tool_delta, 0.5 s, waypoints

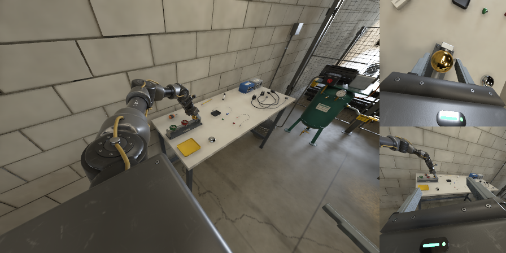R 321 254 93, -30 7 95, 87 -40 30, 110. L 42 574 781, 35 87 35, 72 -1 -69, 62. Camera 661, 0 66 75, 100 0 0

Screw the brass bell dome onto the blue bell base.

R499501500500500500500 L502499500567501385500
